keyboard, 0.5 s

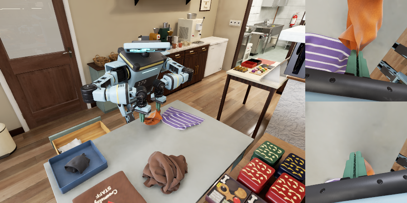R -67 686 901, 0 100 1, -89 0 45, 2. L 45 721 1089, 0 100 0, -80 -1 60, 2. Base. Camera 1649, 0 51 86, 100 0 0

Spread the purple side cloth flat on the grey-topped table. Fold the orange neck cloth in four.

R> d1 f2 L> f7 w3 z14
